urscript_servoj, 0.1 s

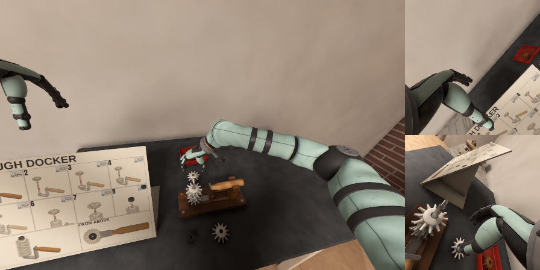R joints 85 49 -67 93 113 -63 2, 541 -38 118, -1 0 -100, 30 95 0, 54, tips 13 7 105, 20 73 106, 5 73 105. L joints 108 87 -55 108 128 -113 85, 489 275 397, 0 0 -100, -100 0 0, 81, tips 13 10 103, 18 -89 104, 3 -90 105. Torso joints 195. Base. Camera 185 -13 532, 81 -13 -58, -14 -99 3
servoj([1.4828, 0.8623, -1.1718, 1.6202, 1.9639, -1.1072, 0.0416]) # right
rq_move(86) # right
set_thumb([0.013, 0.007, 0.105]) # right
set_index([0.020, 0.073, 0.106]) # right
set_middle([0.005, 0.073, 0.105]) # right
servoj([1.8873, 1.5212, -0.9538, 1.8806, 2.2419, -1.9662, 1.4807]) # left
rq_move(0) # left
set_thumb([0.013, 0.010, 0.103]) # left
set_index([0.018, -0.089, 0.104]) # left
set_middle([0.003, -0.090, 0.105]) # left
set_torso([0.195])
set_base([0.000, 0.000, 0.0000])

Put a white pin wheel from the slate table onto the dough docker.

servoj([1.4382, 0.7685, -1.1279, 1.4179, 2.0977, -1.1952, -0.2638]) # right
rq_move(84) # right
set_thumb([0.013, 0.006, 0.105]) # right
servoj([1.8867, 1.5212, -0.9538, 1.8798, 2.2420, -1.9658, 1.4798]) # left
